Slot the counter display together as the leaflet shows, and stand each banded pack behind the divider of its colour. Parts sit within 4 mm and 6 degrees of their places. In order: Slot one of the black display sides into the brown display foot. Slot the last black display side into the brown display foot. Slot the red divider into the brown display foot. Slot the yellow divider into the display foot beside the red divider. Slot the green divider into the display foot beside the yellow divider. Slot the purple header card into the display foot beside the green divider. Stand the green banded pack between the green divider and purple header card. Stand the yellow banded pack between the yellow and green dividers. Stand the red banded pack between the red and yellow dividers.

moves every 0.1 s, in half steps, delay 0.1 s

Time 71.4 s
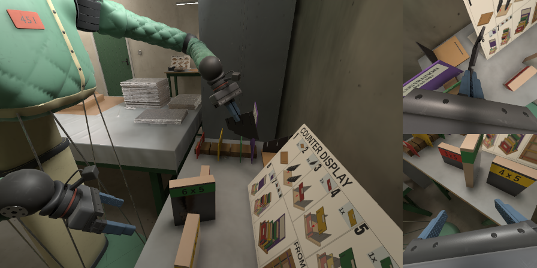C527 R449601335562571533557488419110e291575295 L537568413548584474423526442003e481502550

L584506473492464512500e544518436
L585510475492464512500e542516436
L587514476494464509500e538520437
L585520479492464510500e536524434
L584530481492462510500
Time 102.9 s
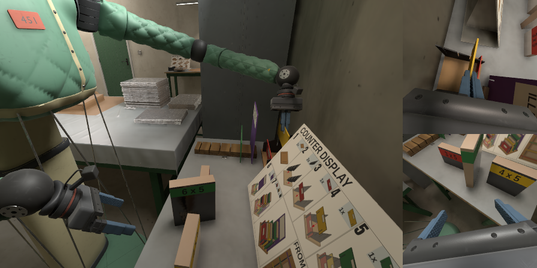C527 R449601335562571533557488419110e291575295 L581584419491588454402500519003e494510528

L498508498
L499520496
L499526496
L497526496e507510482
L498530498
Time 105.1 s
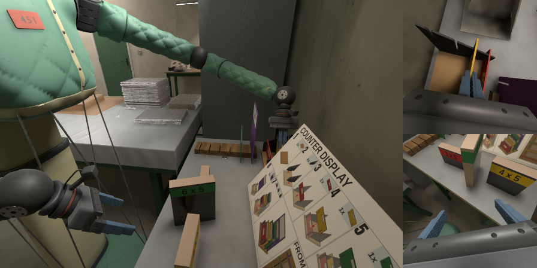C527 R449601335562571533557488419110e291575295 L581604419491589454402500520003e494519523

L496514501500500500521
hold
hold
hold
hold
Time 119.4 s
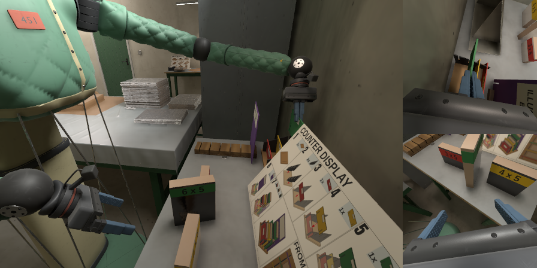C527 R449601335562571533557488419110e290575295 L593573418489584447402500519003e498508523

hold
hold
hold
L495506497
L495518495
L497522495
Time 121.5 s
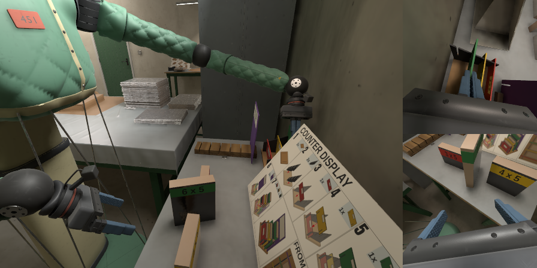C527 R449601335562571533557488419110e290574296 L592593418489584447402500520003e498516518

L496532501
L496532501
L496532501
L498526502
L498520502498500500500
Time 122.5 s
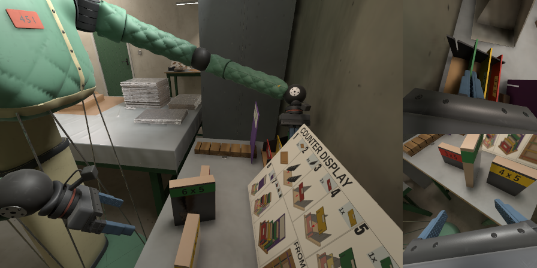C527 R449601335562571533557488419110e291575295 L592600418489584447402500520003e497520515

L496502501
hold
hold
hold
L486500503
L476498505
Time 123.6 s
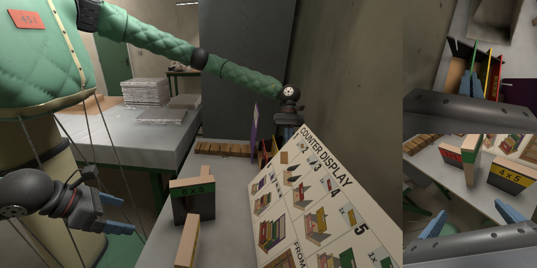C527 R449601335562571533557488419110e290574296 L587600419490584447402500519003e495520521

hold
hold
hold
hold
hold
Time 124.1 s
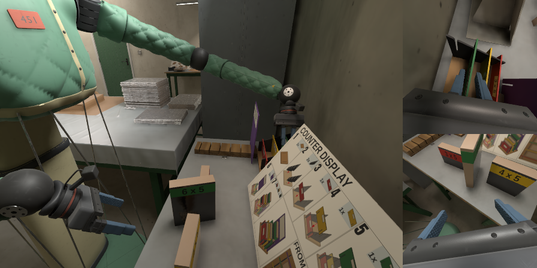C527 R449601335562571533557488419110e290574295 L587601419490584447402500519024e495520521

hold
L498472498
L498448498
L497428505
L493420514502500500510
L484410530
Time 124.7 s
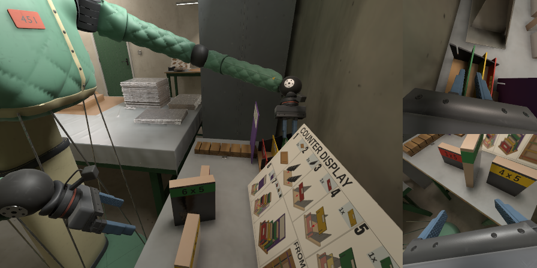C527 R449601335562571533557488419110e290574296 L587590420490584447402500519024e495516524

L473408546e486456552
L461410559e474456564
L454418564e468462566
L444430566498500502500e460466567
L433440564
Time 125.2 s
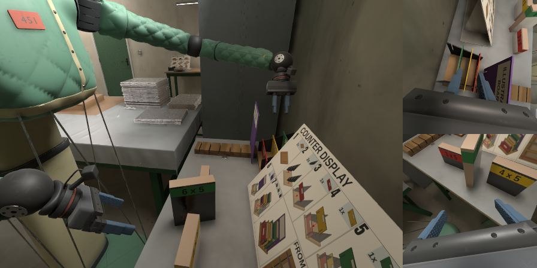C527 R449601335562571533557488419110e290575295 L578568434491584447402501519034e488504541

L422456561
L416474550
L426482537
L444488524
L472500504
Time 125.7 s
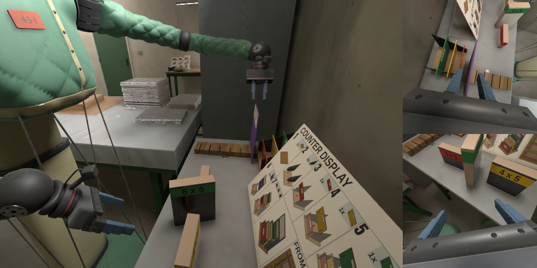C527 R449601335562571533557488419110e291575295 L559559448490584447402500519034e473497560

L492510491
L500510490
hold
hold
hold
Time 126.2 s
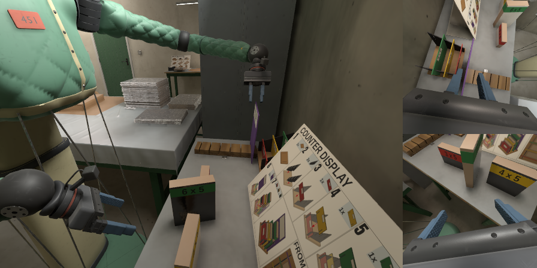C527 R449601335562571533557488419110e291575295 L558561447489584447402500519034e471497561

hold
hold
L498508488
L496520478
L493530475
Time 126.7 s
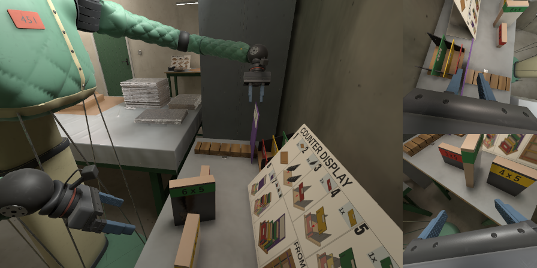C527 R449601335562571533557488419110e291575295 L557562446490584447402500519034e471498561

L493532475
L491528477
L493522483
L496510491
L497502495
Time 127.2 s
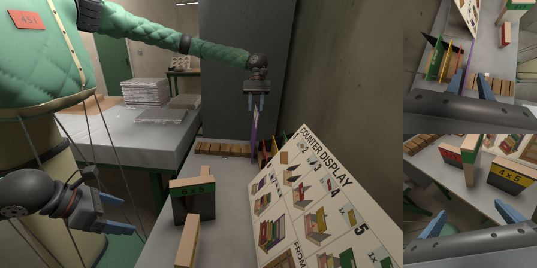C527 R449601335562571533557488419110e291575295 L556570441489584447402500519034e473502558

hold
L497496496500500500466
L498496498
hold
hold
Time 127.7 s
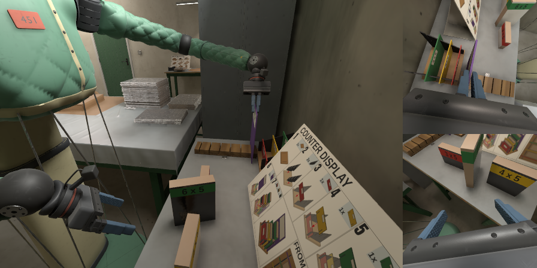C527 R449601335562571533557488419110e291575295 L556570441489584447402500519003e474502557

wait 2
L498478498
L498458498e508482498
L499444496
L505438493
L517424484
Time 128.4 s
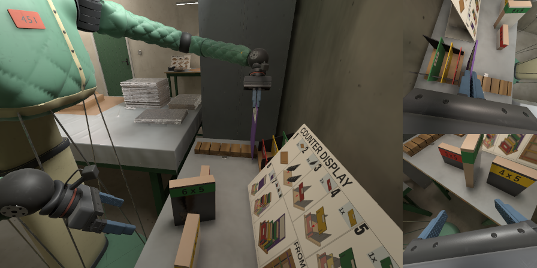C527 R449601335562571533557488419110e291574295 L557562440489584447402499519004e474498558

L534414475
L550412465
L559420459
L570426453
L576440452e565484428
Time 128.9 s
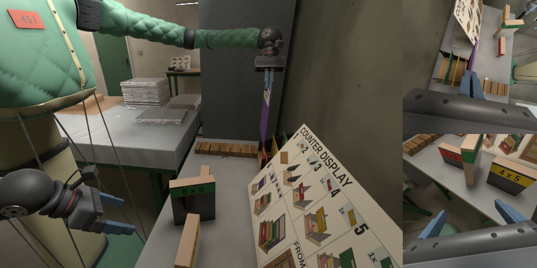C527 R449601335562571533557488419110e291574295 L567543434489584447402499519004e483494551

L582454451e565488419
L587466448e567492409
L584484450
L575500456
L551514469
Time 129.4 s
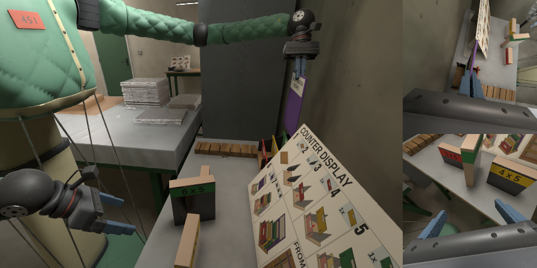C527 R449601335562571533557488419110e291575295 L590533421489584447402499519004e498491531

L527520482
L509514494
hold
hold
hold
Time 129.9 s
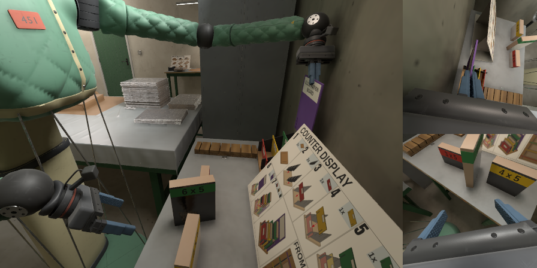C527 R449601335562571533557488419110e290574296 L598537416489584447402500519004e503493522

hold
hold
hold
hold
hold
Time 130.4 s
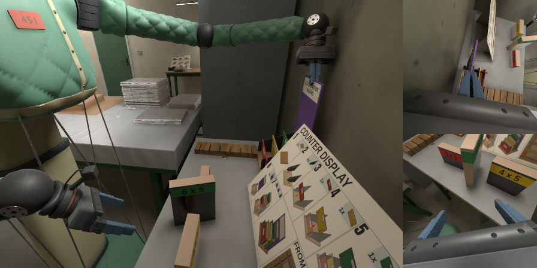C527 R449601335562571533557488419110e290575296 L598537416489584447402500519004e503493522

L496506499
L495518497
L495526497
L497524496
L498530498
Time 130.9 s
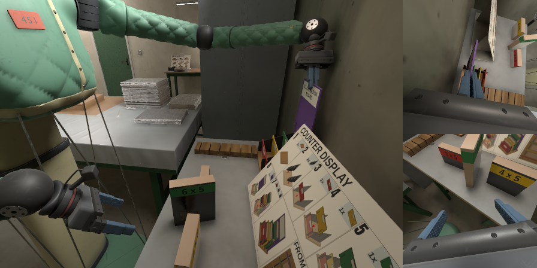C527 R449601335562571533557488419110e290575295 L598542416489584447402500519004e503495522

L498536500
L496540501
L496538499
L496532499
L498526500
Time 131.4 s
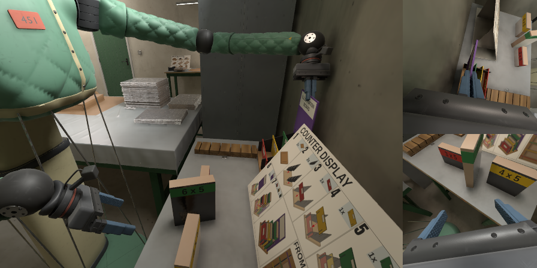C527 R449601335562571533557488419110e290575295 L598554416489584447402500519004e502500521

L498518500
L498514498
L498506498
hold
L496496501
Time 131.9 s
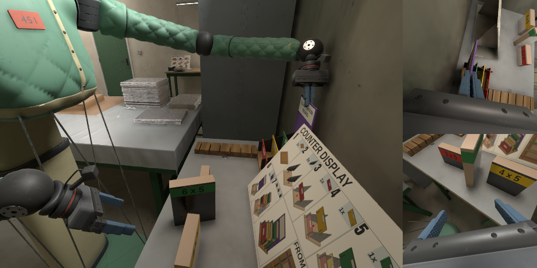C527 R449601335562571533557488419110e290575295 L598557416489584447402500519004e502502520

hold
hold
hold
L498504500
L498512500
L496520501
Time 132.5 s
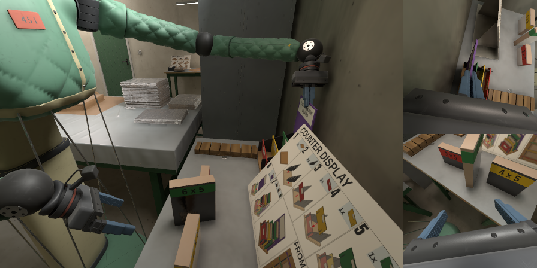C527 R449601335562571533557488419110e290575295 L598558416489584446402500519004e502502520

L496524501
L498528500
L498530500
L498526498
L498522498
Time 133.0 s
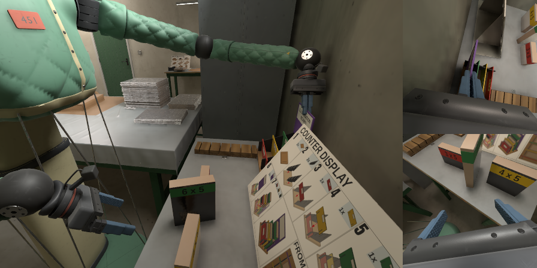C527 R449601335562571533557488419110e290575295 L598567416489584446402500519004e501506519

L498512498
L496506501500500500521
hold
hold
hold
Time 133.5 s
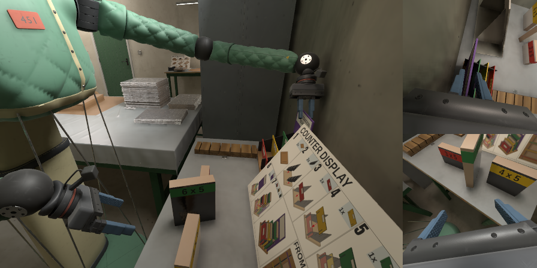C527 R449601335562571533557488419110e290575295 L598570417489584447402499519025e501507518

hold
hold
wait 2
L498474498
L495450497e509476496
L489430494
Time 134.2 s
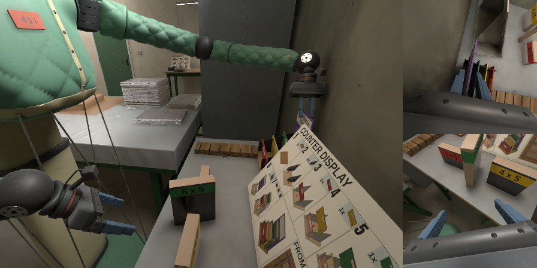C527 R449601335562571533557488419110e290575295 L598566416489584446402500519025e501507519

L477428488500500500528
L452428473
L428436457500502500500
L412450450501508496500
L408466449505514493500
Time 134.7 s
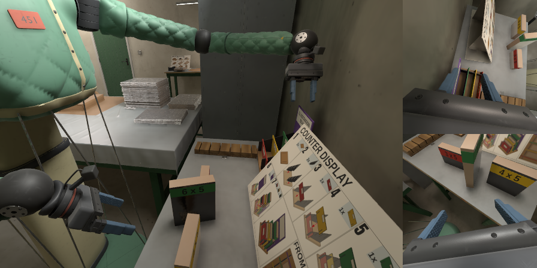C527 R449601335562571533557488419110e290574296 L587549410489584447402500520053e500499525

L405482446508524490500
L406490448510532488500
L410498451509534486500
L413502452509534486500e513494481
L411506453509534486500e514496477
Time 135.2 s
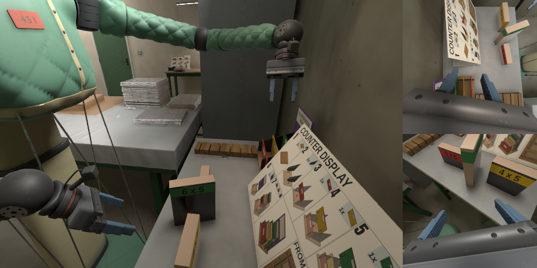C527 R449601335562571533557488419110e291575295 L560547395487590458412509547053e500496526

L413508454509532486500e515498473
L413514452509532486500e516500468
L413518452509534486500
L415520454509534486500
L415522454511534485500
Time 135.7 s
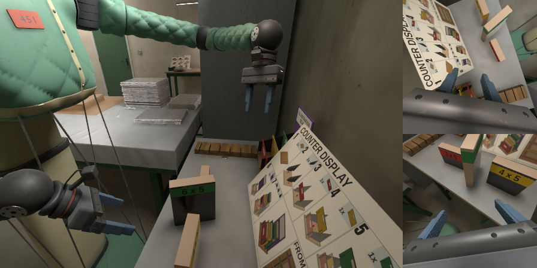C527 R449601335562571533557488419110e290574296 L540551384488594469430515570053e503495521

L420522455511534485500
L417526453509534486500
L420528455509532486500
L420532455509534484500
L421534455509534484500
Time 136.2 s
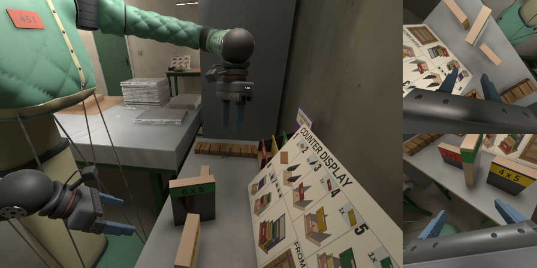C527 R449601335562571533557488419110e291574296 L518559371494598481457515589053e508497508

L422538457509532486500e521508431
L423544454510528488500
L423552454506522491500
L431558459503512495500
L440560465
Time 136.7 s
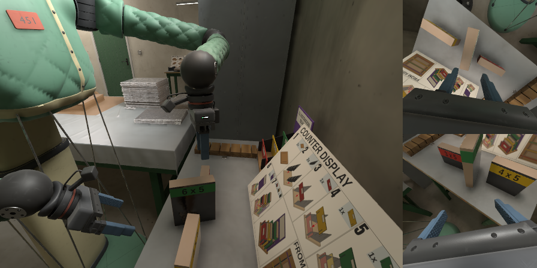C527 R449601335562571534557488419110e291575295 L498572358501599489483511598053e513501490

L460552475
L481538487
L493520497
hold
L498496502
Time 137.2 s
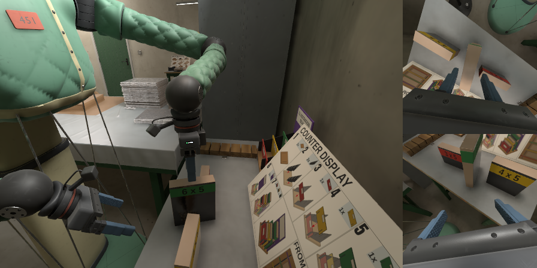C527 R449601335562571534557488419110e291575296 L491582353502599489484511598053e512509482

hold
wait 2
L499498504
L501498506
hold
hold
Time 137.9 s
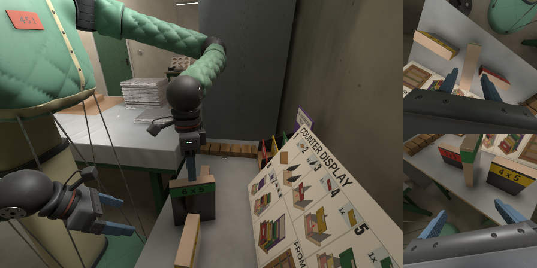C527 R449601335562571534557488419110e291575296 L491582354502599489484511598053e512509482

hold
L498510500
L498522498
L500526498
L500522498
L498514500
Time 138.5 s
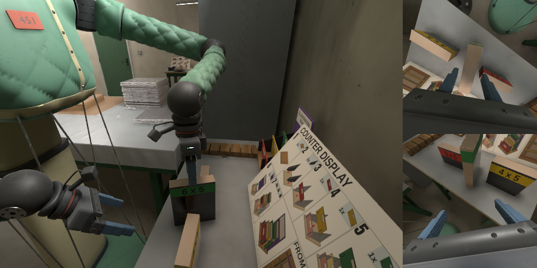C527 R449601335562571534557488419110e291575296 L491586353502599489484511598053e511511481

L498504502
hold
L498498502500500498474
hold
hold
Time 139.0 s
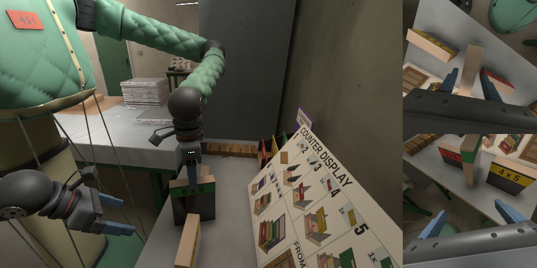C527 R449601335562571534557488419110e291575296 L491589353502599489484511598053e511513481

hold
hold
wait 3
L498484502
L499468504
L507448505
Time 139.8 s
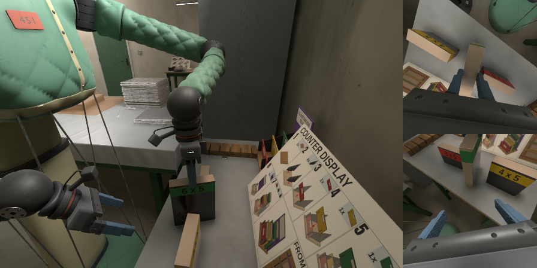C527 R449601335562571534557488419110e291575296 L491588353502599489484511598032e511512481

L516434507
L533422512
L549420519500498500500
L560424527500492500500
L564430536498486498500
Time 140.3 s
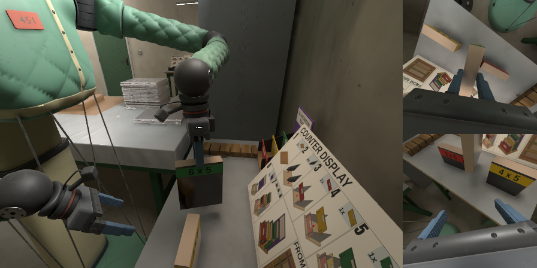C527 R449601335562571534557488419110e291575296 L498571355502599489483511598032e514502485

L566438542497478496500
L570444551498470498500
L568452554498466498500
L569458560497464496500
L570464563497462496500
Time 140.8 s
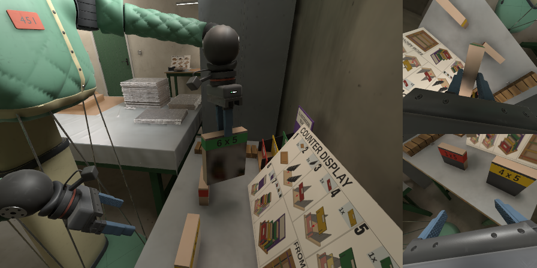C527 R449601335562571534557488419110e291575296 L517557366505599489462513592032e512494498

L568470566497464496500e486480550
L569474568497464496500e484482550
L569474570498464498500e483488546
L567480570498464498500e482492544
L569482570497464496500e482494542
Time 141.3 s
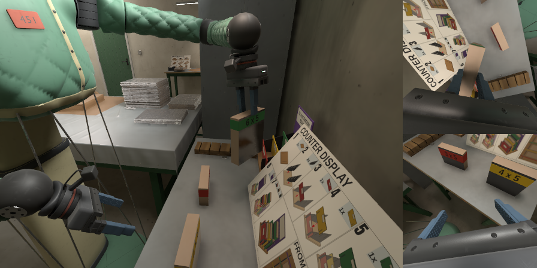C527 R449601335562571533557488419110e290574295 L536549384511599489433516573032e508489513

L569484570499464496500e483494538
L566486566500464498500e486492531
L573488567497462496500
L574490565497464496500
L574492565498464498500
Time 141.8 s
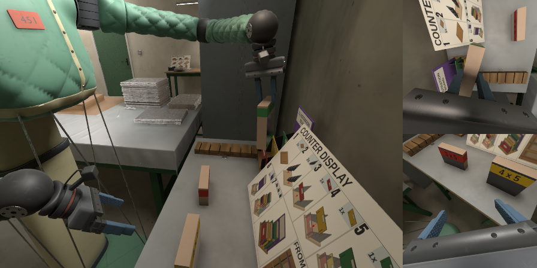C527 R449601335562571533557488419110e291575295 L556547402517598493413518546032e503487524

L576496562500466498500
L577502556499472496500
L578506552499480496500
L576518542500490498500
L568528531
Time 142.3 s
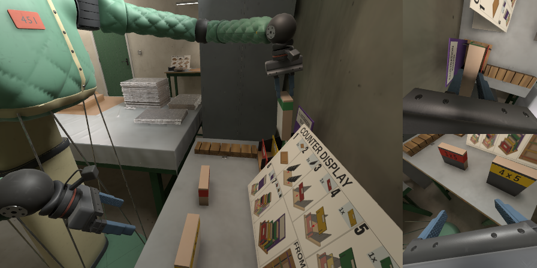C527 R449601335562571533557488419110e290575295 L579548420520598496404521519032e501487528

L550530516500500500500
L529526504
L510512498
L499500496
hold
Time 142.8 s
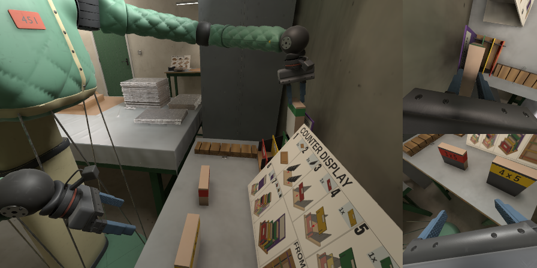C527 R449601335562571533557488419110e290574296 L590556423520598497404520518032e502490525

hold
hold
hold
L497496496
hold
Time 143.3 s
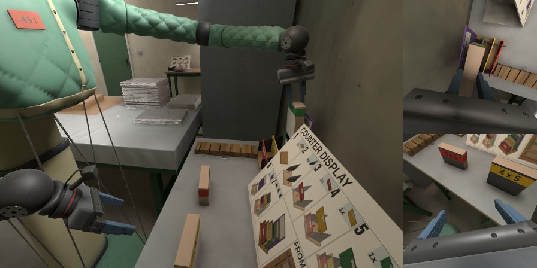C527 R449601335562571533557488419110e290575296 L589556423520598497404520519032e502490525

L495494497
hold
hold
hold
hold
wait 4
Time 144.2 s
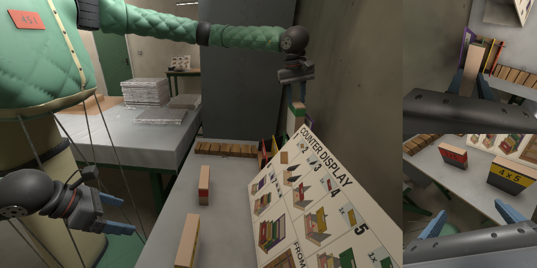C527 R449601335562571533557488419110e290575295 L589556422520598497404520519032e502490525

L478484502
L458476506500498498500
L442478504500488500500e490490520
L431486502498476502500
L436494497498468502500
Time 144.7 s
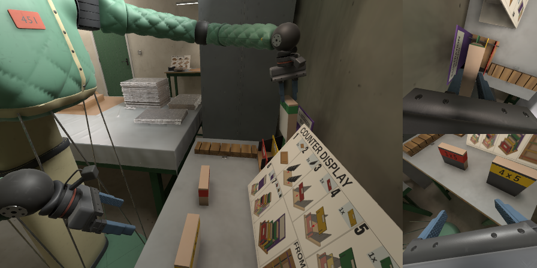C527 R449601335562571533557488419110e290574295 L580553423520598498403520513032e500489529

L442502495498464500500
L448506494498462502500
L450508494498462502500
L448508494498462502500
L448508494498462502500
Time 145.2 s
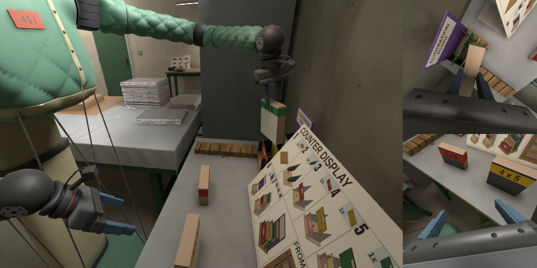C527 R449601335562571533557488419110e291574295 L565556422518598503405518475032e497491533

L445508493498462502500
L447510492498462502500
L450512494498462502500
L451516491498462502500
L451520491498462502500e502518489
